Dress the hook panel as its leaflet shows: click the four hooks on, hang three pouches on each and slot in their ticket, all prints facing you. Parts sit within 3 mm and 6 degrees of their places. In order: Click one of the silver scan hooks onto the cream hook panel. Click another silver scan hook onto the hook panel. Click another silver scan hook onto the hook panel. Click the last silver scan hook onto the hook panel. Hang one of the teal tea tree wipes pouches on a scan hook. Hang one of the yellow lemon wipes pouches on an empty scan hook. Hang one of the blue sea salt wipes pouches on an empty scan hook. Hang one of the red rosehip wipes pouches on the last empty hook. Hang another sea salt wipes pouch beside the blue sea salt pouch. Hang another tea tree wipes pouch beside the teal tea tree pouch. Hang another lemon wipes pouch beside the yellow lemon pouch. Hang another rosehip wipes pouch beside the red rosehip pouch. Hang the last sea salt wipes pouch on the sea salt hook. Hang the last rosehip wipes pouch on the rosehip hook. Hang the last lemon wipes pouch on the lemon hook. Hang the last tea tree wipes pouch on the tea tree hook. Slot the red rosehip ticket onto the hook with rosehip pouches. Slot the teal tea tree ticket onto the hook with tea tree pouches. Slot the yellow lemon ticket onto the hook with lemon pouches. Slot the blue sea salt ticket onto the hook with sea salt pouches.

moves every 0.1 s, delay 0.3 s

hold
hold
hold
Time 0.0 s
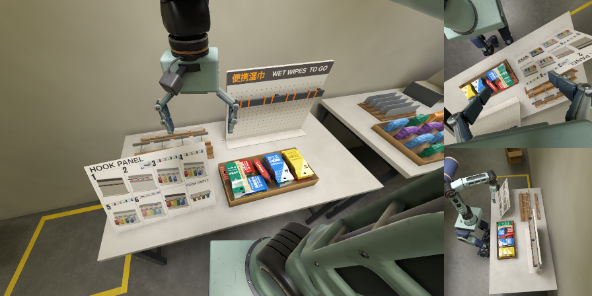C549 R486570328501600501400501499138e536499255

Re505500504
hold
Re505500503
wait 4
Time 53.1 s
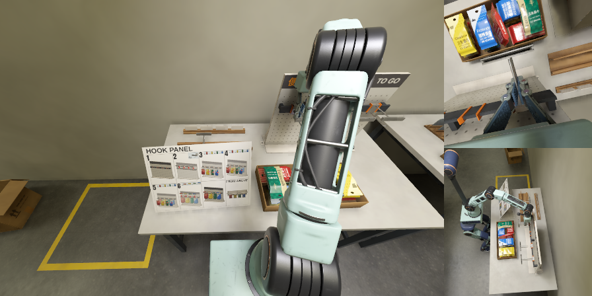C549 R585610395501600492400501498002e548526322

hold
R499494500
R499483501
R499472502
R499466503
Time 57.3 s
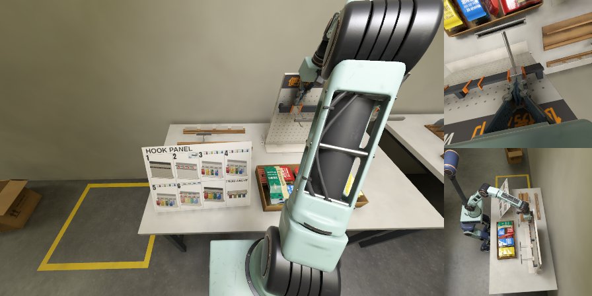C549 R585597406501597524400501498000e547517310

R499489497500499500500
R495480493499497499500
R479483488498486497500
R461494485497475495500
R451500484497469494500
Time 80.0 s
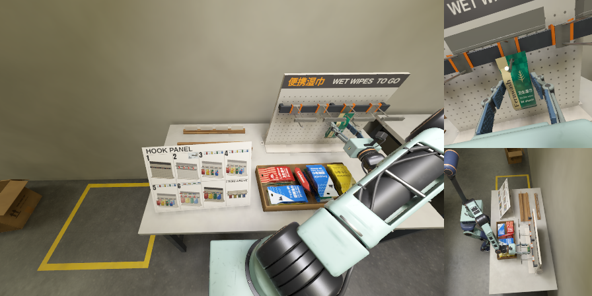C549 R643628397500509600600499500066e601549300

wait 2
R501499500500500500521
hold
R500500499
hold
R500500500
hold
R500499494
R500498482
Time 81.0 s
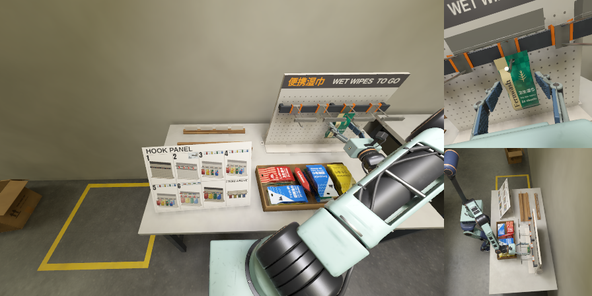C549 R644628396500509600600499500087e601549300

R501497469
R501497459e502490485
R500498453500498497500e503491484
R499500450499495492500
R498503457498491485505
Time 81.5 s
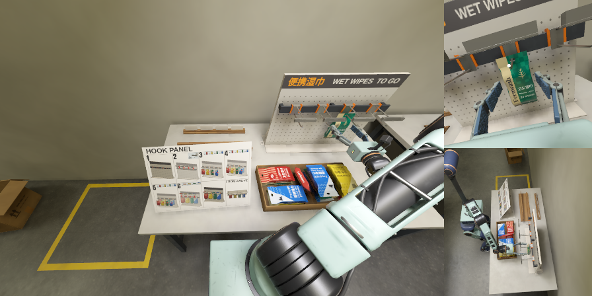C549 R644627391500509600600499500087e602546297

R497505467495487475500
R498505478493486469500
R498504488493486468500
R498503493492485467500
R499502495492485467500
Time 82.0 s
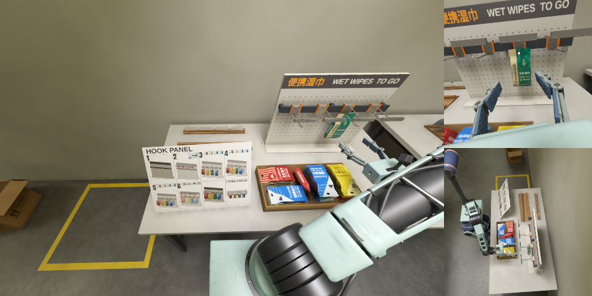C549 R643628365491515599596476512093e603543289

R499502496493485469500
R500502496493484469500
R499502496493483469500
R499501495494483469500
R499503494494482470500
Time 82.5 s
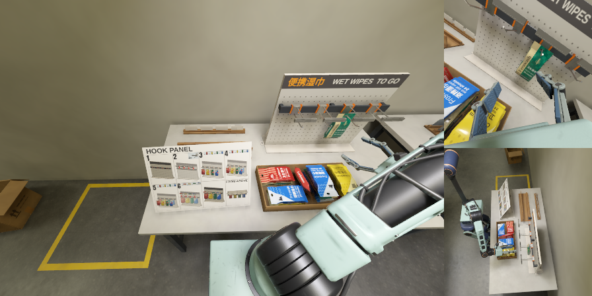C549 R642629360480538591558430541092e598537292

R498503492494481470500
R499503490494480471500
R499503489494479473500
R499504487494478473500e485490505
R498505484494477473500
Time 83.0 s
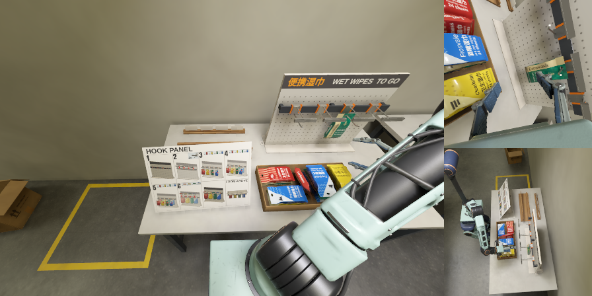C549 R642631357480560577493420560092e590530294

R497505483494476474500
R498506480493476475500
R498507478493475476500
R498507475493473477500
R497508472493473478500
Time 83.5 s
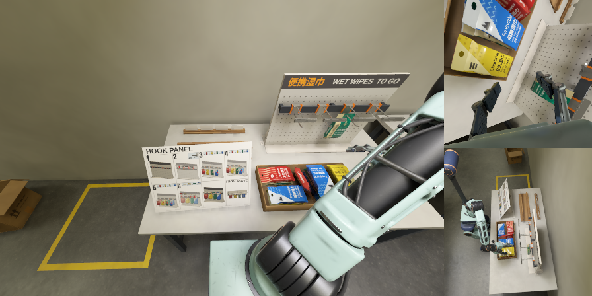C549 R641633349486577562432447551092e582524295

R497508472494474479500
R498508476494478483500
R498508481495484489500
R499505489497491494500
R500503496499497498500
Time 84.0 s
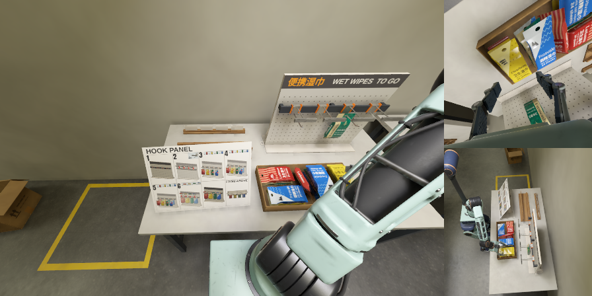C549 R640637335495588547401488512092e576518292

R500501499
R500500500500500500500
hold
hold
hold
